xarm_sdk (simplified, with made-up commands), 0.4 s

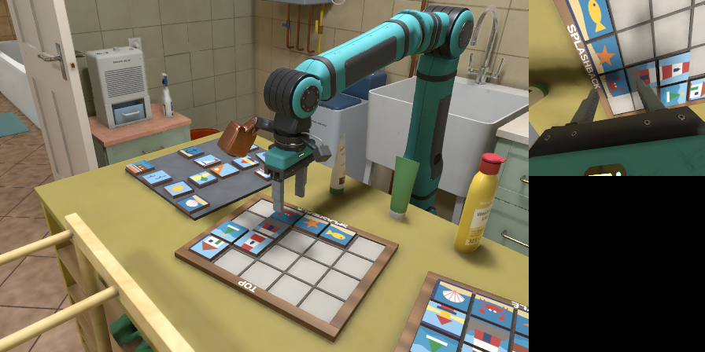R 642 -5 65, -1 1 -100, 99 15 0, 66. Camera 1180 494 507, -60 -64 -47, -73 68 1
arm.set_servo_cartesian([641.6, -4.9, 64.7, -179.7, -0.6, 98.7])
arm.set_gripper_position(512)

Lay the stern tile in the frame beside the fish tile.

arm.set_servo_cartesian([683.9, -158.8, 65.8, -179.9, -0.1, 95.3])
